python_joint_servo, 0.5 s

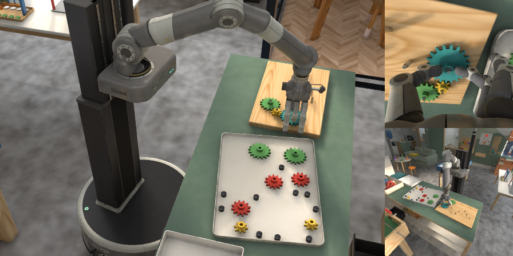R joints -12 57 24 82 -46 56 106, 629 286 40, 1 -4 -100, 28 -96 4, 26, tips 0 -26 157, 30 100 173, 0 23 160, -30 100 173. Torso joints 793. Base. Camera 950 -1252 1350, -34 66 -67, 89 46 0
arm.servo_j([-0.204, 0.998, 0.426, 1.426, -0.797, 0.984, 1.848])
arm.gripper.move(0.026)
arm.move_thumb(0.000, -0.026, 0.157)
arm.move_index(0.030, 0.100, 0.173)
arm.move_middle(0.000, 0.023, 0.160)
arm.move_ring(-0.030, 0.100, 0.173)
torso.move(0.793)
base.move(0.000, 0.000, 0.000)

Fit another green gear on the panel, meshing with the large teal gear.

arm.servo_j([-0.102, 0.874, 0.467, 1.555, -0.796, 0.991, 1.786])
arm.move_thumb(0.000, -0.026, 0.158)
arm.move_index(0.030, 0.124, 0.158)
arm.move_middle(0.000, 0.024, 0.160)
arm.move_ring(-0.030, 0.124, 0.158)
torso.move(0.795)
